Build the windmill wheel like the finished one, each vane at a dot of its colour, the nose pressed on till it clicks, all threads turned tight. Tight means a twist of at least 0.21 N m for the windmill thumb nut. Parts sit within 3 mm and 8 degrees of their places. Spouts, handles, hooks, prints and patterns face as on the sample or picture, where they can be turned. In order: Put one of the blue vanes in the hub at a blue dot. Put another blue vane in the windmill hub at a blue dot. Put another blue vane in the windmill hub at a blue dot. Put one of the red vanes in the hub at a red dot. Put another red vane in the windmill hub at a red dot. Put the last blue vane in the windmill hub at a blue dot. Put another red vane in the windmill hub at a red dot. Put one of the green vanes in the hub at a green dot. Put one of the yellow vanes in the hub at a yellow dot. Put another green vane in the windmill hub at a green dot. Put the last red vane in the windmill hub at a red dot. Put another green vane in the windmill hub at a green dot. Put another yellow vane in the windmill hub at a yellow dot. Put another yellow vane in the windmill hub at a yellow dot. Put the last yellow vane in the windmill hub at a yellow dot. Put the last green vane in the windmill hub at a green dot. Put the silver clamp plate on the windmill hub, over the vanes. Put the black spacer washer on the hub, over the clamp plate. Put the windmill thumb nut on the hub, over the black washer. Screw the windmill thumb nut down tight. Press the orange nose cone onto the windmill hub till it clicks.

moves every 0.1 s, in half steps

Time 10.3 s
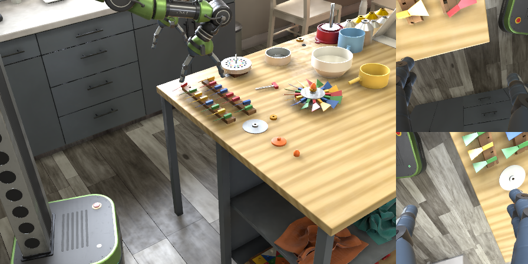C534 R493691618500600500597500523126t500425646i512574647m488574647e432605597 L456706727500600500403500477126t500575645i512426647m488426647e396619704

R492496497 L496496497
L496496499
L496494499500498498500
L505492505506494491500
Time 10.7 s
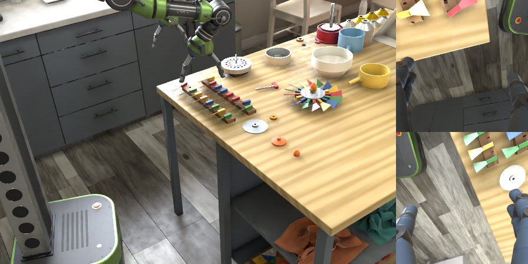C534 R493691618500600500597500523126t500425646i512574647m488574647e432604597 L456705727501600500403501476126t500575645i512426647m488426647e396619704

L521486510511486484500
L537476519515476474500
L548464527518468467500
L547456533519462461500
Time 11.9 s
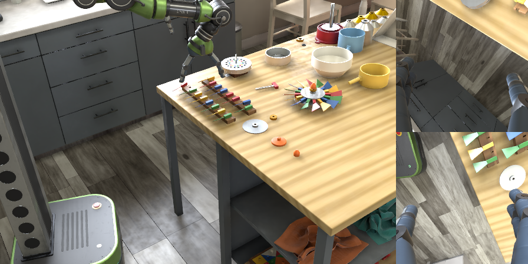C534 R492691618500600500597500523126t500425646i512574647m488574647e432604597 L465683749538584539459553426126t500575645i512426647m488426647e375637702

L426462574496440475500
L411468578494438479500
L395474579491436480500
L380480578489436484500
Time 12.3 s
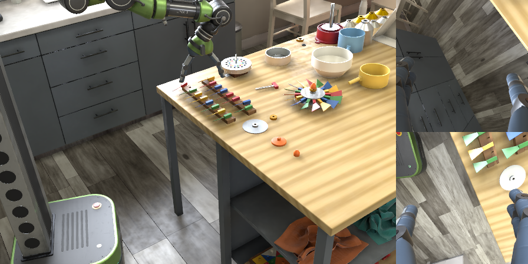C534 R492691618500600500597500523126t500425646i512574647m488574647e432604597 L449678763532581549497553415126t500575645i512426647m488426647e364642703

L364486577486434485500
L351492573486432487500
L338500567484428489500
L327506557481428491500
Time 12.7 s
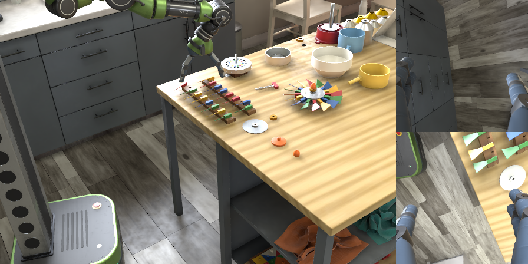C534 R492691618500600500597500523126t500425646i512574647m488574647e432604597 L423677776517584552536543417126t500575645i512426647m488426647e351646702

L321508547479426490500
L316512532477424490500
L312514519477424492500
L311516503475424492500
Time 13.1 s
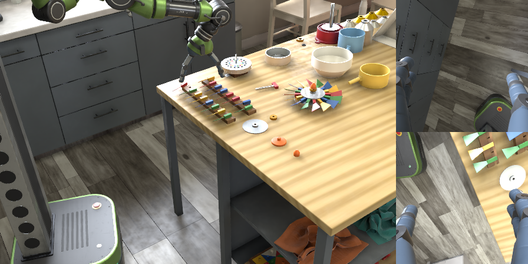C534 R492691618500600500597500523126t500425646i512574647m488574647e432604597 L390679782501590543572529437126t500575645i512426647m488426647e339650697

L313514489473424491500
L332512476475428492500
L357510469477438492500
L397508472483454495500
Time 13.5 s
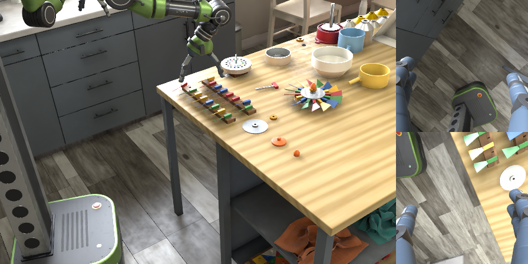C534 R492691618500600500597500523126t500425646i512574647m488574647e432604597 L362682778492596527593517468126t500575645i512426647m488426647e331651689

L437504479491470496500
L470502488496484499500
hold
hold
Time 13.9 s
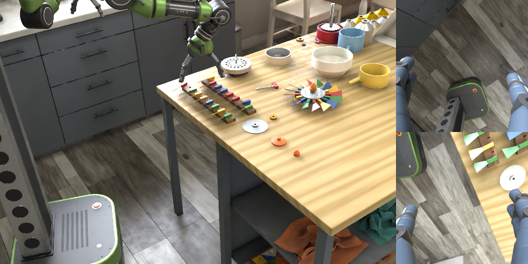C534 R492691618500600500597500523126t500425646i512574647m488574647e432604597 L356682776490597523596515478126t500575645i512426647m488426647e330652686

hold
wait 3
L498496498
L496496497
hold
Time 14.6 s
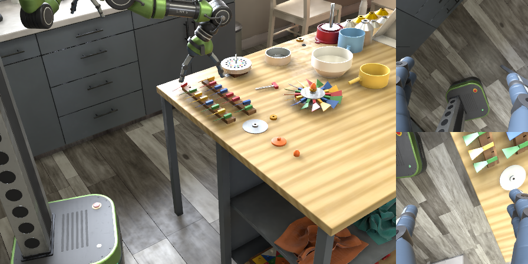C534 R492691618500600500597500523126t500425646i512574647m488574647e432604597 L356682776490597523596515478126t500575645i512426647m488426647e330652686

hold
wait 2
B500502496
B500505489
L498498498 B500510481
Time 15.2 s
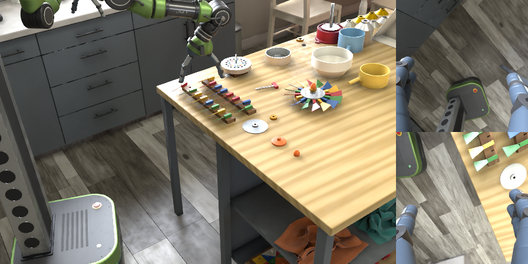C534 R492691616500600500598500522126t500425646i512574647m488574647e432604597 L358682776490597524596515476126t500575645i512426647m488426647e330652687

B499513474
B499517467
B500520460
B500523453
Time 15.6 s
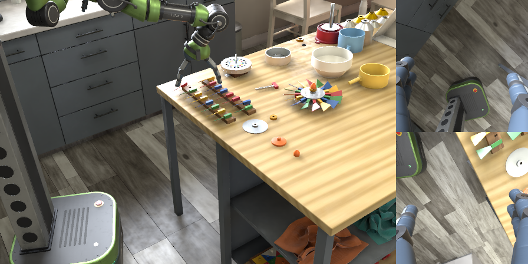C534 R489691607500600500599500512126t500425646i512574647m488574647e427604593 L371682779493597524593515467126t500575645i512426647m488426647e335652692

B500526447
B500529442
B501532436
B501534431
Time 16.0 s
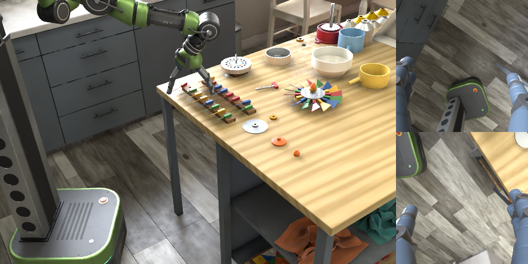C534 R482691590500600500600500495126t500425646i512574647m488574647e419604587 L395682780497597525586515452126t500575645i512426647m488426647e345652701

B501536427
B500538424
B501539421
B501540418
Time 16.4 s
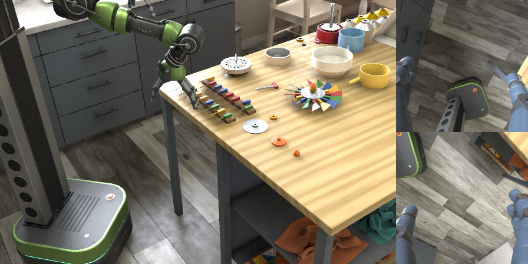C534 R468691571500600500596500473126t500425646i512574647m488574647e406604582 L426682776503597525573515434126t500575645i512426647m488426647e359652710

B501541416
B501542415
B502542415
B502542415
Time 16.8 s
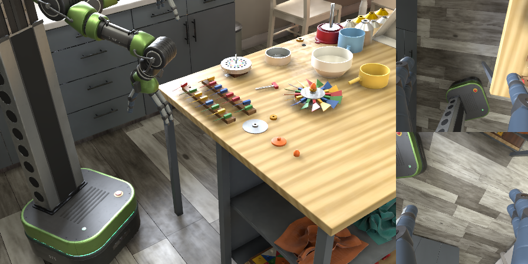C534 R448691554500600500586500450126t500425646i512574647m488574647e390604580 L458682762509597524554515417126t500575645i512426647m488426647e377652715

B501542416
B501541417
B501540420
B501538423
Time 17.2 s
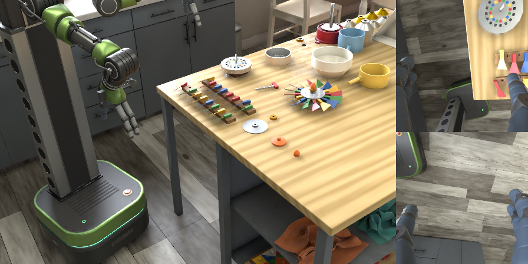C534 R425691543500600500571500430126t500425646i512574647m488574647e376604582 L486682742514597521532515407126t500575645i512426647m488426647e396652716

B501536426
B501534430
B500532435
B500530440
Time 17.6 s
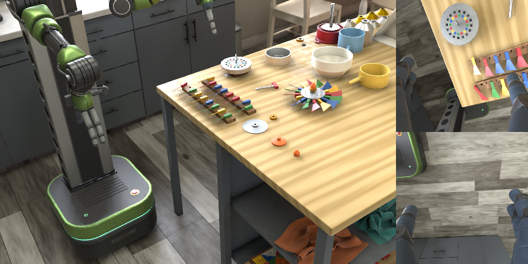C534 R403691537500600500555500417126t500425646i512574647m488574647e363604586 L505682719518597518512515402126t500575645i512426647m488426647e411652713

B500527446
B500524452
B500520459
B500517465
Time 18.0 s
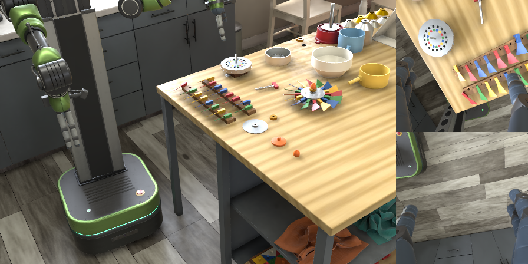C534 R388691537500600500542500409126t500425646i512574647m488574647e356604591 L516682702521597515497515401126t500575645i512426647m488426647e422652709

B499514472
B499510479
B500506487
hold
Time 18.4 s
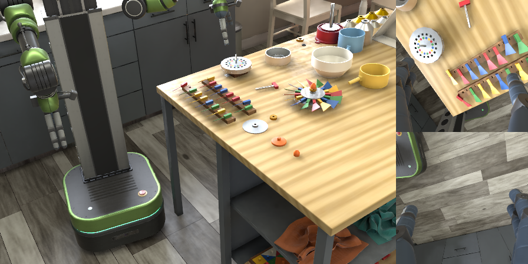C534 R381691537500600500536500407126t500425646i512574647m488574647e352604593 L519682693522597513491515402126t500575645i512426647m488426647e426652707

hold
hold
hold
hold
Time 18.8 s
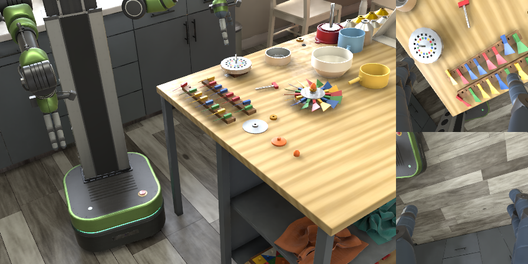C534 R381691537500600500536500407126t500425646i512574647m488574647e352604593 L519682693522597513491515402126t500575645i512426647m488426647e426652707

hold
Lt500492500i500508500m500508500
L498498502500498500500t500488500i500512500m500512500
L496498499500496502500t500489500i500511500m500511500
